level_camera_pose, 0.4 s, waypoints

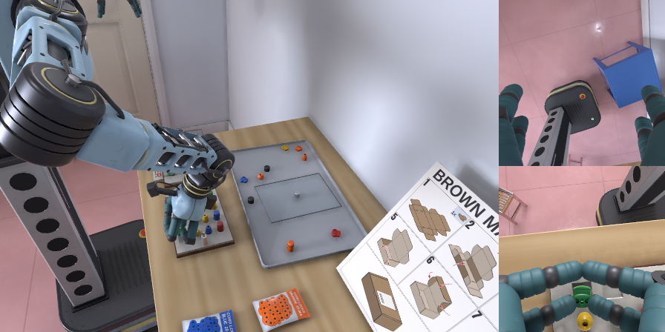R -162 618 497, -43 90 -9, -21 -1 98, 0, tips 19 -6 109, 19 7 108, -19 13 110, -19 -13 110. L -464 413 1332, 0 100 0, 100 0 7, 112, tips 19 66 131, 19 -66 131, -19 -66 131, -19 66 131. Base. Camera 660, 1 65 76, 100 -1 0
R460654374457590491479499598000t500500500i500500500m500500500r500500500 L384603583500600500600500507112t500500500i500500500m500500500r500500500 B500500500

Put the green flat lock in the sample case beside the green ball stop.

R460657374458590488470499595000t500501500i500499499m500496498r500504498 B500501501
